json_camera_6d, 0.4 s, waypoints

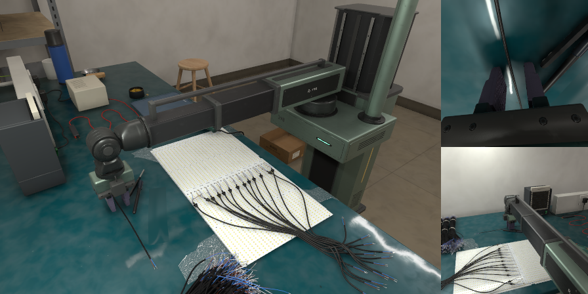R -276 147 802, 0 84 55, 80 -33 50, 28. Camera 575, 0 -84 -55
{"arm": {"position": [-0.276, 0.147, 0.802], "rotation": [-0.596, -0.440, 0.672, 0.803, -0.326, 0.499], "gripper": 0.028}}

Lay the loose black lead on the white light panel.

{"arm": {"position": [-0.276, 0.146, 0.802], "rotation": [-0.596, -0.441, 0.672, 0.803, -0.326, 0.499], "gripper": 0.000}}
